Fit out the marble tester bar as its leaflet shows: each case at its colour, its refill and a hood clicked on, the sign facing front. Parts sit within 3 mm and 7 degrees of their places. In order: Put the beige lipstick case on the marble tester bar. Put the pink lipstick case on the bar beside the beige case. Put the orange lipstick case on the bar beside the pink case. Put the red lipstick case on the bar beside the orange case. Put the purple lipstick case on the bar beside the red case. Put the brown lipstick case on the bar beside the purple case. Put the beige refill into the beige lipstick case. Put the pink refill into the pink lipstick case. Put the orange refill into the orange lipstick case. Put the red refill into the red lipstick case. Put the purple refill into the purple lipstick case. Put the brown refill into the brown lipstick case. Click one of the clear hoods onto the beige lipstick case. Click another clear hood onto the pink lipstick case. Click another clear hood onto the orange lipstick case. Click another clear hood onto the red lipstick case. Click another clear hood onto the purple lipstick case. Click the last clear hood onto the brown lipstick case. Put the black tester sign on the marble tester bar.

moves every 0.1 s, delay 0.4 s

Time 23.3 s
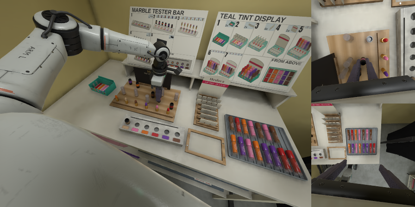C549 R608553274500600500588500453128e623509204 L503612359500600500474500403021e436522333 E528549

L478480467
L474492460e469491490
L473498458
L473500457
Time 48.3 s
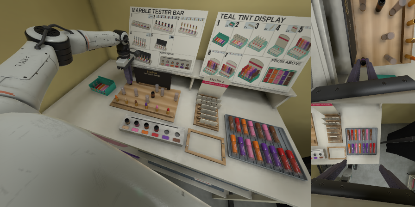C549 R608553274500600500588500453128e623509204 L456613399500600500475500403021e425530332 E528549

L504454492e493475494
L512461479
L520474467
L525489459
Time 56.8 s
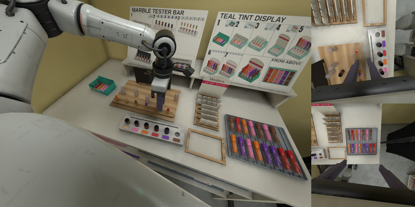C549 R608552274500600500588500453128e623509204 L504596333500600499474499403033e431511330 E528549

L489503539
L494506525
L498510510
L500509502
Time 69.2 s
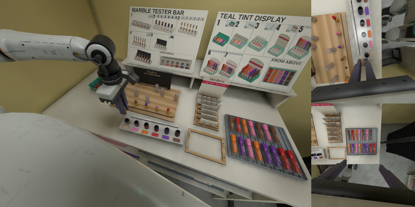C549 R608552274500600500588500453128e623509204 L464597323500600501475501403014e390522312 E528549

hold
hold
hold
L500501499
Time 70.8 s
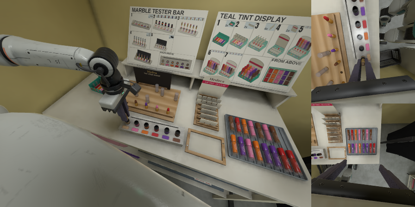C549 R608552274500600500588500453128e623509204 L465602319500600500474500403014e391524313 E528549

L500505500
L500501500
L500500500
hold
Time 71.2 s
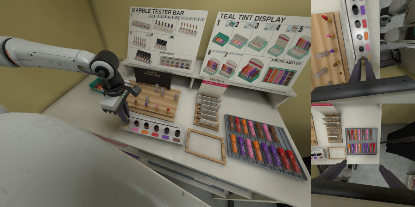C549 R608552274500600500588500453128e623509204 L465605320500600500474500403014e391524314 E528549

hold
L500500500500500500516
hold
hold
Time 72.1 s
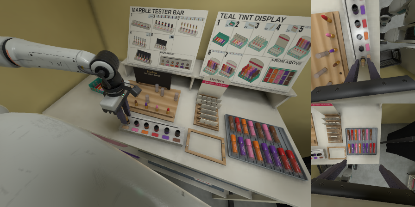C549 R608552274500600500588500453128e623509204 L465604319500600500475500403030e391524313 E528549

L516465509
L530483517
L539500523e540480524
L542510524e543486523
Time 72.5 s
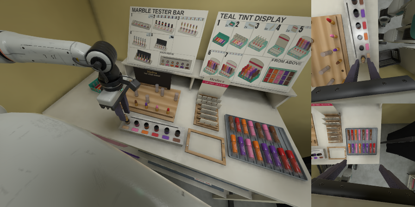C549 R608552274500600500588500453128e623509204 L465597319500600500475500403030e391522312 E528549

L542515524e544493521
L541517524e543497518
L537517522
L531516518
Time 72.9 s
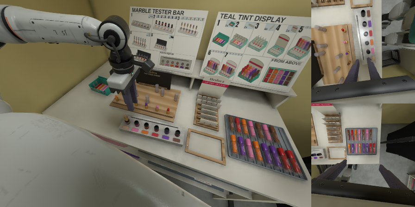C549 R608553274500600500588500453128e623509204 L477588326500600500475500403030e403513320 E528549

L521514512
L509513506
L502510502
hold
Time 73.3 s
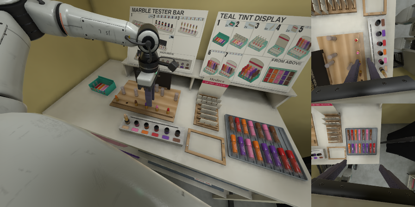C549 R608552274500600500588500453128e623509204 L497595337499600499475499403030e426512329 E528549

hold
hold
hold
hold
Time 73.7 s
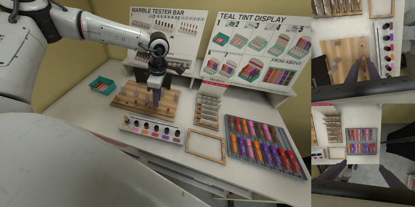C549 R608552274500600500588500453128e623509204 L501600340499600500474500403030e429514330 E528549

L500507499
L500516498
L500523499
L499526500
L499521500
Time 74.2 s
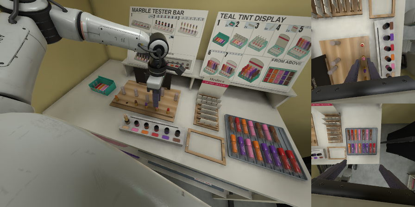C549 R608552274500600500588500453128e623509204 L501600340500600500475500403030e428514330 E528549

L500514500
L500507500
hold
hold
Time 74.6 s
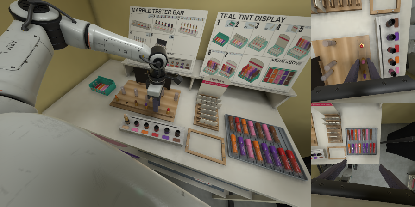C549 R608552274500600500588500453128e623509204 L500610339499600500475500403030e430518331 E528549

L500500500500500500477
hold
hold
hold
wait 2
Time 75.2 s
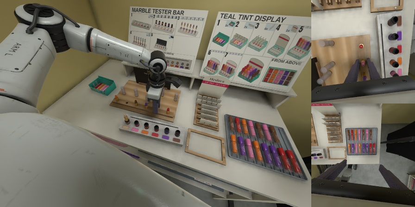C549 R608552274500600500588500453128e623509204 L500613339500600500474500403030e430520332 E528549

L500498500
L500490500
L499481498
L491474491e486485494
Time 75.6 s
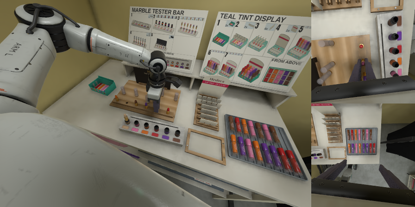C549 R608552274500600500588500453128e623509204 L500613339500600500474500403014e430520332 E528549

L481472483
L473478474
L467486468
L465489467
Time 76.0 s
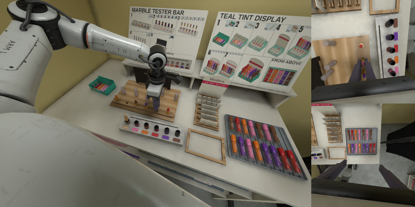C549 R608553274500600500588500453128e623509204 L499605337500600500474500403014e427516330 E528549

L466491468
L474498475e474501487
L482505483
L491508491
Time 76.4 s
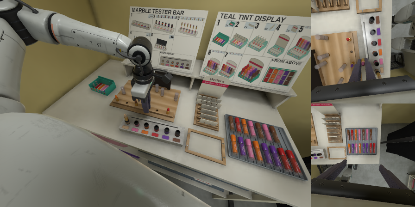C549 R608553274500600500588500453128e623509204 L487598326500600501474501403014e416514326 E528549

L498508497
L500505500
hold
hold
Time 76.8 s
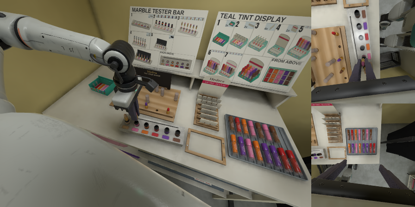C549 R608552274500600500588500453128e623509204 L477598316500600500474500403014e403515320 E528549

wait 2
L500501500
L499503500
L499506500
L500508500
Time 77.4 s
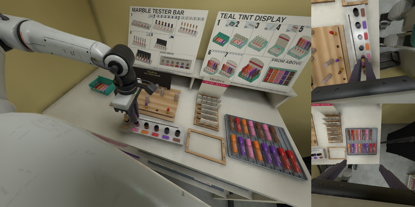C549 R608552274500600500588500453128e623509204 L477600316500600500474500403014e404516321 E528549

hold
L500502500
hold
hold
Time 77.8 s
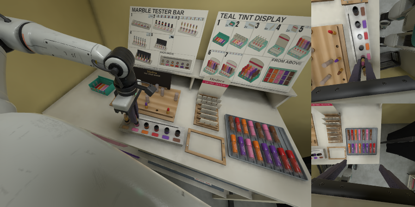C549 R608552274500600500588500453128e623509204 L476602316500600500474500403014e404516321 E528549

L500504500
L500509500
L500510500
L500508500
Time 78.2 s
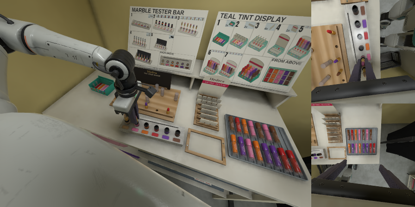C549 R608552274500600500588500453128e623509204 L476603316500600500474500403014e404517321 E528549

L500505500
L500501500
L500500500
hold
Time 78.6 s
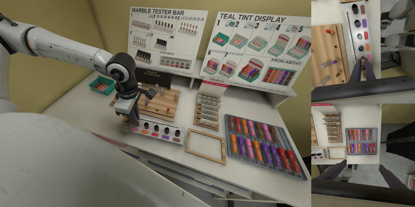C549 R608552274500600500588500453128e623509204 L476605317500600500474500403014e404518322 E528549

hold
L500500500500500500516
hold
hold
hold
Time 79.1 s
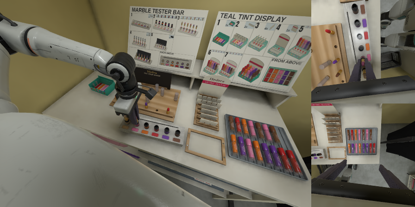C549 R608552274500600500588500453128e623509204 L476604316500600500474500403014e404518322 E528549

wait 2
L500494500
L500482500
L498470503
L494461507e487488489
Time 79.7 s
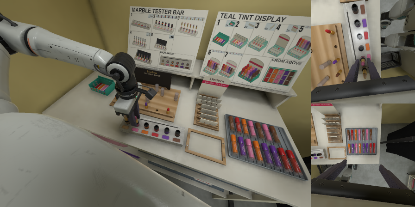C549 R608552274500600500588500453128e623509204 L476604316500600500474500403030e404518322 E528549

L487467516
L478483528
L471498535
L469507537500500500500
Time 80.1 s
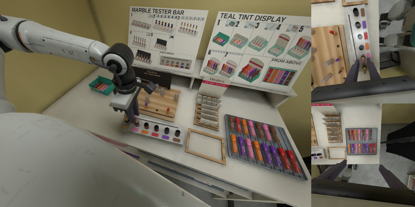C549 R608552274500600500588500453128e623509204 L476597317500600500474500403030e402516320 E528549

L470511537
L470512538
L469512538
L469512537e495505495
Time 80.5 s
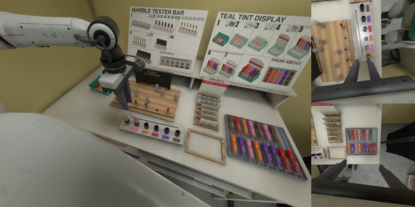C549 R608552274500600500588500453128e623509204 L467588328500600500475500403030e393518314 E528549

L473511534
L478510528
L485511518
L494511508
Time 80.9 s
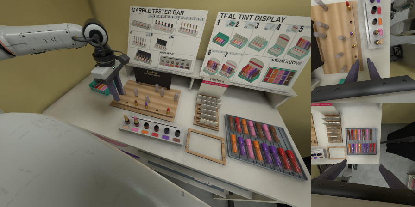C549 R608552274500600500588500453128e623509204 L453593345501600499474499403030e387525309 E528549

L499509502
hold
hold
L500500500
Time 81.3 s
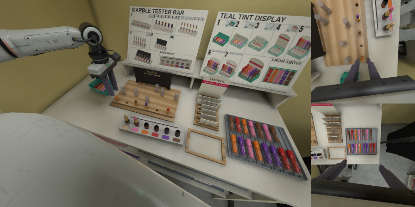C549 R608552274500600500588500453128e623509204 L444598357501600499474500403030e386526308 E528549

hold
hold
L500507500
L501516500
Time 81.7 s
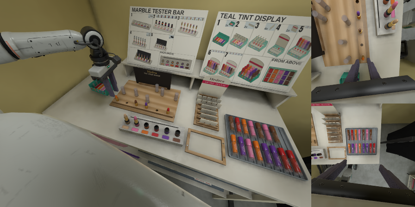C549 R608552274500600500588500453128e623509204 L443600357500600500474500403030e386526308 E528549

L501523500
L500525500
L500520500
L500514500
L500507500
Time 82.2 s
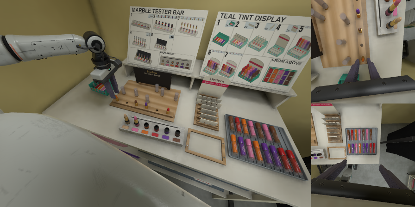C549 R608552274500600500588500453128e623509204 L443605357500600500474500403030e386527309 E528549

hold
hold
L500500500500500500477
hold
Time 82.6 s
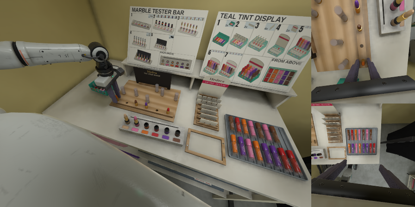C549 R608552274500600500588500453128e623509204 L443613357500600500474500403030e387528310 E528549

hold
hold
hold
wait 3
L500494500
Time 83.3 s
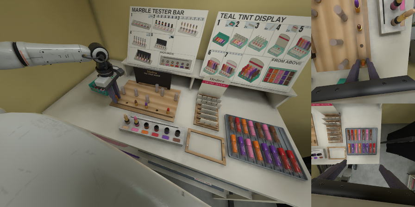C549 R608552274500600500588500453128e623509204 L443613357500600500474500403016e387528310 E528549

L500486500
L503475497
L507465493
L514464487
L523471478
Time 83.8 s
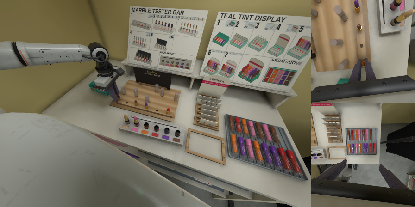C549 R608552274500600500588500453128e623509204 L443611357500600500474500403014e387528309 E528549

L530480472
L533487468
L533490467
L534490467
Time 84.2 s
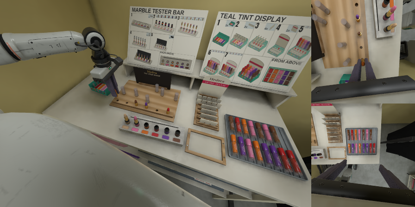C549 R608552274500600500588500453128e623509204 L447598354500600500475500403014e386526309 E528549

L534490467e519484513
L534490467e521481513
L534491467
L534492467
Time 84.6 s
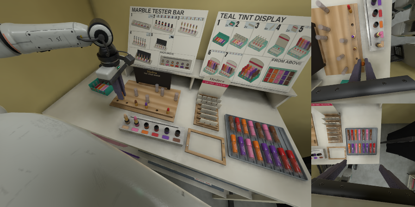C549 R608552274500600500588500453128e623509204 L463591338499600501474500403014e393521314 E528549

L531501469
L527516474
L519526482e524500511
L509528491e513505507
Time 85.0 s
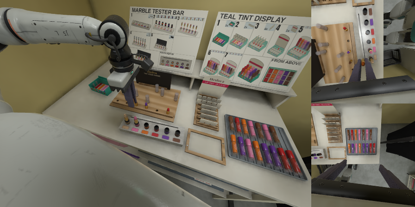C549 R608553274500600500588500453128e623509204 L476587326499600501474500403014e402515319 E528549

L503523498e505507504
L500515500e501506502
L500507500
hold
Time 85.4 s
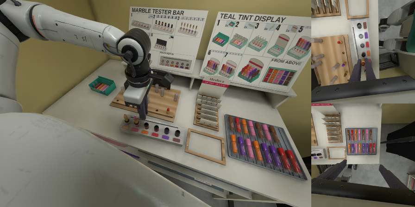C549 R608553274500600500588500453128e623509204 L488592314499600500474500403014e415512325 E528549

L500500501
hold
hold
hold
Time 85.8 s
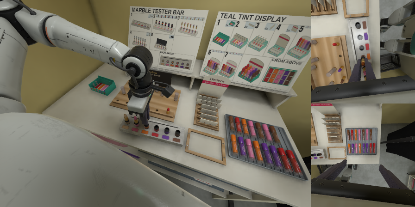C549 R608552274500600500588500453128e623509204 L488599313500600500474500403014e417514327 E528549

L499502500
L499504500
L500506500
L500508499
L500506500
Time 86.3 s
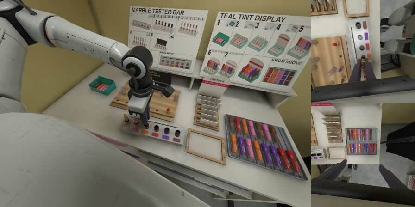C549 R608552274500600500588500453128e623509204 L488599314500600500474500403014e417514327 E528549

hold
hold
hold
L500504500
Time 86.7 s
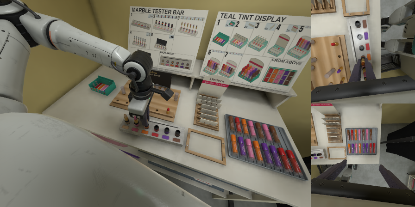C549 R608552274500600500588500453128e623509204 L488602313500600500474500403014e417515327 E528549

L500509500
L500510500
L500508500
L499505500
L500501500
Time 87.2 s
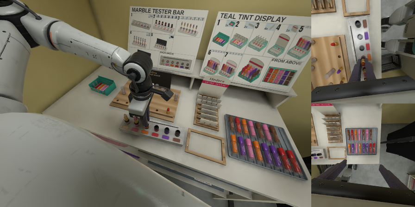C549 R608552274500600500588500453128e623509204 L488603313500600500474500403014e417516327 E528549

L500500500
hold
hold
L500500500500500500516
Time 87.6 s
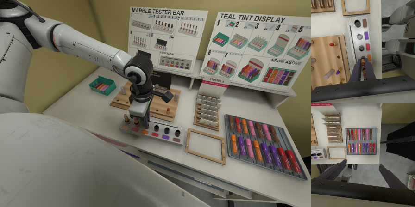C549 R608552274500600500588500453128e623509204 L488604313500600500474500403014e417516328 E528549

hold
hold
hold
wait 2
L500494500
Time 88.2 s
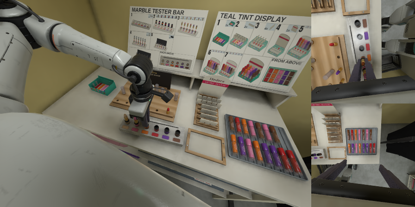C549 R608552274500600500588500453128e623509204 L488604313500600500474500403014e417516328 E528549

L500484500
L501472501
L502463503
L510466508e505483497
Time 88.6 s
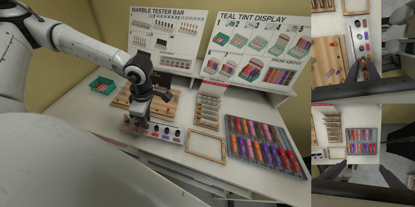C549 R608552274500600500588500453128e623509204 L488604313500600500474500403030e417516328 E528549

L522479516e519487503
L530494523e528493507
L532508526
L532516526
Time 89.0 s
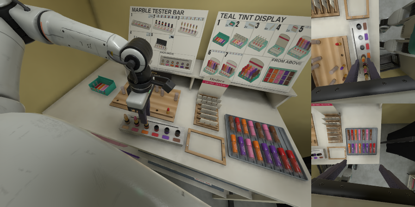C549 R608552274500600500588500453128e623509204 L489593314500600500475500403030e415512326 E528549

L532518526
L529517524
L524516520
L516514513
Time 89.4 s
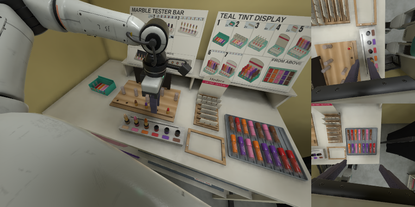C549 R608552274500600500588500453128e623509204 L500589323499600499474499403030e427509328 E528549

L506513505
L501509501
hold
L500501500
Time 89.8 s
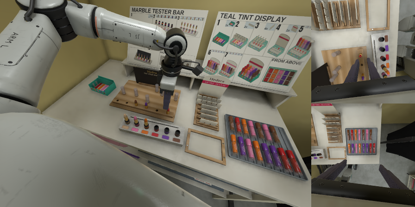C549 R608552274500600500588500453128e623509204 L513596333499600499474499403030e440513331 E528549

hold
hold
hold
L499507500
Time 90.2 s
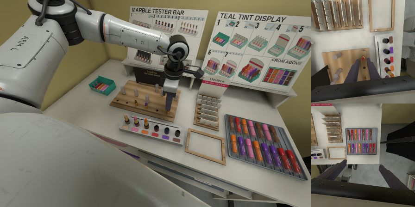C549 R608552274500600500588500453128e623509204 L515600335500600500474500403030e442515332 E528549

L499515500
L500522500e504508502
L501525500e505508502
L500521500
L500514500
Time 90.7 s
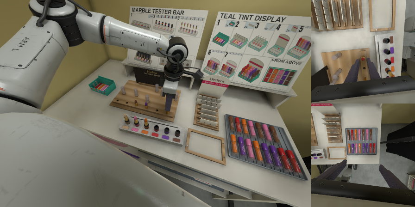C549 R608552274500600500588500453128e623509204 L514603335500600500474500403030e442517332 E528549

L500507499
L500502500
hold
L500499500500500500477
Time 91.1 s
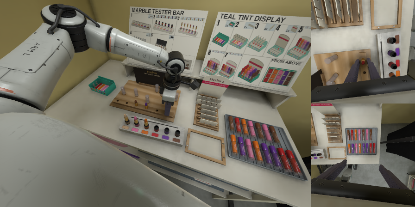C549 R608553274500600500588500453128e623509204 L514612335500600500475500403030e443520333 E528549

hold
L500500500
hold
hold
hold
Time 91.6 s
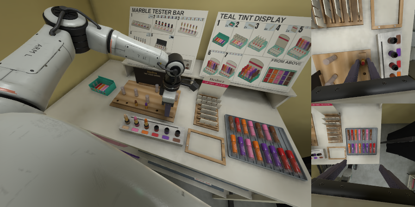C549 R608553274500600500588500453128e623509204 L515613335500600500474500403030e444521333 E528549

L500499500
L500492500
L499484498
L492481487
L485482475
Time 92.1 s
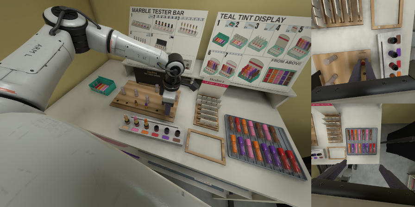C549 R608553274500600500588500453128e623509204 L515613335500600500474500403014e444521333 E528549

L481483469
L480482467
L480482467e483486494
L481484469e486487494
